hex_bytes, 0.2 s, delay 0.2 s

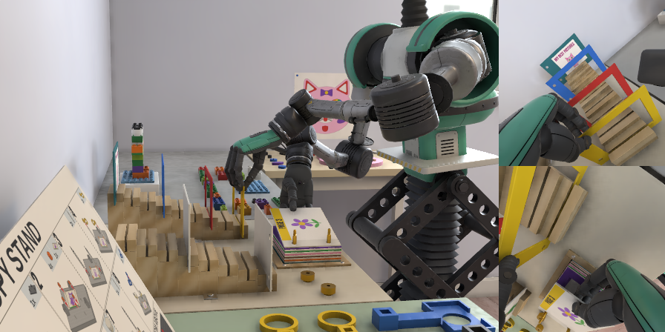R 99 319 1255, 1 22 -98, -15 97 21, 0, tips 15 39 124, 21 53 126, 4 52 125, -13 50 122, -28 49 109. L -14 266 1278, -18 98 -2, 98 18 7, 0, tips 15 -40 124, 21 -54 125, 4 -53 125, -13 -51 123, -27 -52 109. Base. Camera 391, 0 17 98, 100 -1 0

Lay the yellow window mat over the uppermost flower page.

7FE81E7ED76F7FA83FFFF7FD7598438118698287FD81B8118008008008008008008007F27977A681A81BFFF7F381880F80080080080A7F780C800800800800800800800800800
